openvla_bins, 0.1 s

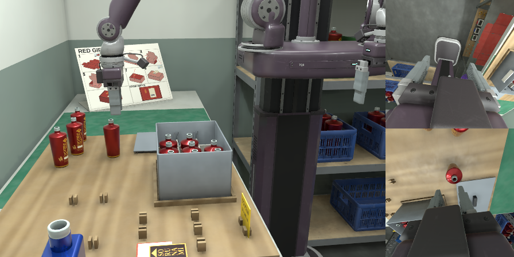R -223 -58 1052, 1 95 32, -11 -32 94, 42. L 434 -73 833, 0 94 33, -99 4 -11, 94. Base. Camera 1277, 0 -94 -33

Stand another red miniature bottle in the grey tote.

123 127 131 128 128 128 113 128 128 128 128 128 128 255 128 128 128
